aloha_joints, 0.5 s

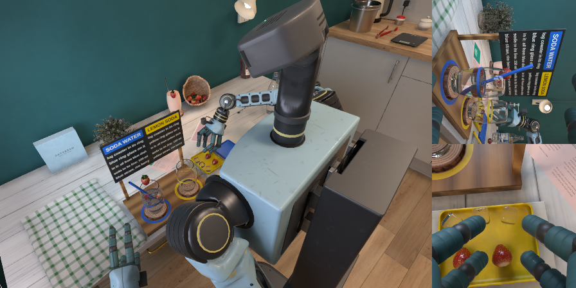R joints 52 57 -69 93 -79 56 -148, 500 -183 79, 11 59 -80, 98 -19 0, 30, tips 18 -23 131, 19 23 131, -19 23 131, -19 -23 131. L joints -42 -10 46 129 109 -72 90, 312 308 166, 86 -51 -7, 3 -8 100, 112, tips 19 66 131, 19 -66 131, -19 -66 131, -19 66 131. Torso joints 708. Base. Camera -126 384 823, 53 -54 -65, -73 -68 -4
[-0.734, -0.170, 0.809, 2.243, 1.902, -1.262, 1.565, 1.00, 0.019, 0.066, 0.131, 0.019, -0.066, 0.131, -0.019, -0.066, 0.131, -0.019, 0.066, 0.131, 0.911, 1.002, -1.200, 1.616, -1.382, 0.981, -2.581, 0.27, 0.018, -0.023, 0.131, 0.019, 0.023, 0.131, -0.019, 0.023, 0.131, -0.019, -0.023, 0.131, 0.708, 0.000, 0.000, 0.000]

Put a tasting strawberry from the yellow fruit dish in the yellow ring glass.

[-0.734, -0.170, 0.809, 2.243, 1.902, -1.262, 1.565, 1.00, 0.019, 0.066, 0.131, 0.019, -0.066, 0.131, -0.019, -0.066, 0.131, -0.019, 0.066, 0.131, 0.852, 0.952, -1.218, 1.537, -1.391, 0.924, -2.648, 0.27, 0.018, -0.023, 0.132, 0.019, 0.023, 0.132, -0.019, 0.024, 0.132, -0.019, -0.023, 0.131, 0.708, 0.000, 0.000, 0.000]
